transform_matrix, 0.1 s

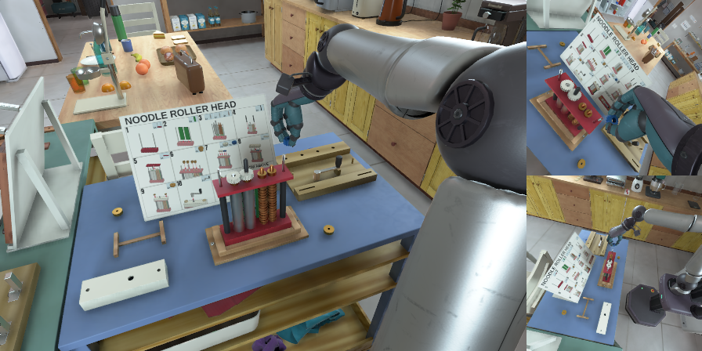R 590 -122 285, -2 -1 -100, 94 33 -2, 14, tips 15 32 124, 21 59 125, 4 63 125, -12 55 122, -28 58 110. Base. Camera 42 121 645, 75 -25 -61, -34 -94 -3
matrix: -0.331 0.944 -0.016 0.590 0.944 0.331 -0.009 -0.122 -0.003 -0.018 -1.000 0.285; gripper: 0.014; thumb: 0.015 0.032 0.124; index: 0.021 0.059 0.125; middle: 0.004 0.063 0.125; ring: -0.012 0.055 0.122; little: -0.028 0.058 0.110
base: 0.000 0.000 0.000

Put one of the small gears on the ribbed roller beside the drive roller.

matrix: -0.339 0.940 -0.018 0.592 0.941 0.339 -0.007 -0.066 0.000 -0.019 -1.000 0.285; gripper: 0.000; thumb: 0.015 0.043 0.121; index: 0.020 0.054 0.123; middle: 0.004 0.057 0.123
